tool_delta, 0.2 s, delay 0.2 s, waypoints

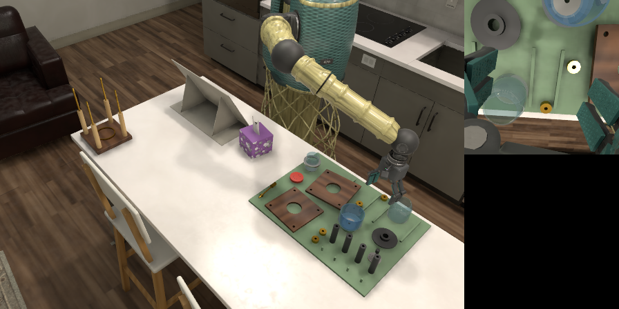R 557 1086 994, -6 100 -3, -50 0 86, 98. Base. Camera 1250, 0 67 74, 100 -1 0

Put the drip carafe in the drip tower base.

R420462513501499500500 B500500500
